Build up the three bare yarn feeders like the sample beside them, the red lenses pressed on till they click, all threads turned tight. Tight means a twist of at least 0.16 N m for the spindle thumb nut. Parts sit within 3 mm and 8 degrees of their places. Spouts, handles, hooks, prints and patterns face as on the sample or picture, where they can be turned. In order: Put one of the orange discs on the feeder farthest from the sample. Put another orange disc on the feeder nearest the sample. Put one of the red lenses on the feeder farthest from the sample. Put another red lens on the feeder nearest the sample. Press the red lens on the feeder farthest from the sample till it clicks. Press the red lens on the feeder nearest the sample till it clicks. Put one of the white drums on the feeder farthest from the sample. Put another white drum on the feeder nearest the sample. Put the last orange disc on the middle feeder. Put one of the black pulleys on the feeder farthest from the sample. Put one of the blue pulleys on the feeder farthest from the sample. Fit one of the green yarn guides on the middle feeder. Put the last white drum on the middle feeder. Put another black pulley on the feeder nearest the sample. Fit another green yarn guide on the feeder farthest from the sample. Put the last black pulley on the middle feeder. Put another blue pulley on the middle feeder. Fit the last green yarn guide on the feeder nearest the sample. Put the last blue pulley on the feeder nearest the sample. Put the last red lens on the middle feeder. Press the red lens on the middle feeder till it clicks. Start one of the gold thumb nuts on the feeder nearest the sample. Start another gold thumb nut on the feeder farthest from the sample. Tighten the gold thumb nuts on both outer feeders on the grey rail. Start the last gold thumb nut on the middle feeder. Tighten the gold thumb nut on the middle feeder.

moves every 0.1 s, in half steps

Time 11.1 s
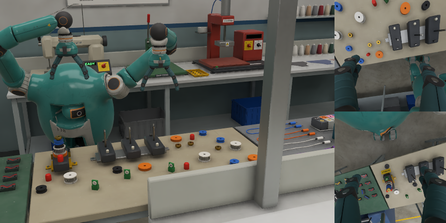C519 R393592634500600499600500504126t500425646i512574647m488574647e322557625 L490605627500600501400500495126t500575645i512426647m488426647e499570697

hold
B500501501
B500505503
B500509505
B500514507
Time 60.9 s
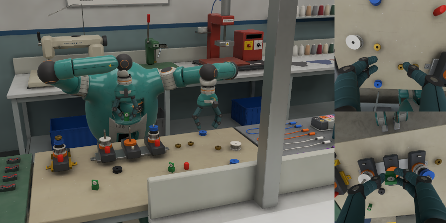C519 R454634618500600499598500521016t500484644i512516646m488516646e380582607 L542646619500600500404500471055t500536645i512464646m488464646e573599684

R499566524502490501500 L602528505
R500580509502490501500 L602530505
R500568500501490498500 L598528505
R500548500501492498500e501520494 L590526506
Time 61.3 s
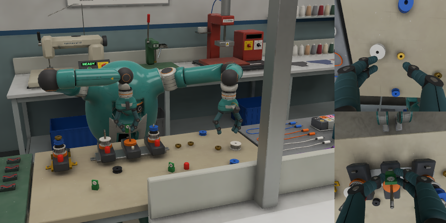C519 R454649620500600499596500528016t500484644i512516646m488516646e381589605 L564652619499600500404499471055t500536645i512464646m488464646e576602692

R500524500 L564526504
R500508500 L539528503
L518518500
L504506500
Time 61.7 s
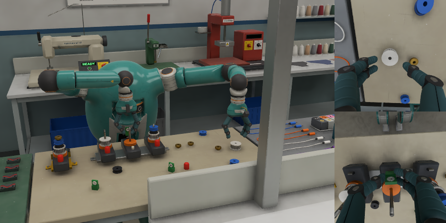C519 R454651620500600500596500529016t500484644i512516646m488516646e381590604 L572656620500600500404500471055t500536645i512464646m488464646e577604694

hold
hold
hold
hold
R500504500 L498518499
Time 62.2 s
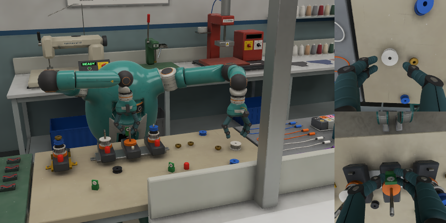C519 R454651620500600500596500529016t500484644i512516646m488516646e381590604 L572657620500600500404500471055t500536645i512464646m488464646e577604694

R498508499499500497500 L498538499e501506498
R498510499 L499546497e501506498
R500508500501500498500 L501540498
R502508501 L500530500
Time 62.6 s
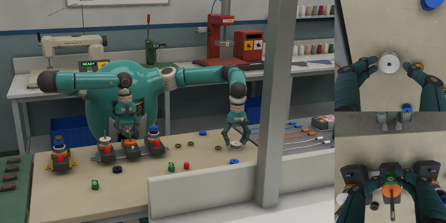C519 R454653620502600500596498529016t500484644i512516646m488516646e380590604 L572666619500600500404500471055t500536645i512464646m488464646e577605694

R500510500 L500518500t500496500i500504500m500504500
R500512500 L500508500t500489500i500512500m500512500
R500514500 L500504500t500496500i500503500m500503500
R500514500 Lt500498500i500502500m500502500
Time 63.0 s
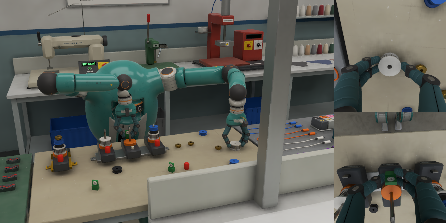C519 R454655620502600500596498529015t500484644i512516646m488516646e380592604 L571667619500600500404500471044t500531645i512470647m488470647e578606694

R500516500 Lt500498500i500502500m500502500
R500516500 Lt500490498i500508499m500508499
R500516500 Lt500484496i500512497m500512497
Lt500483495i500513497m500513497
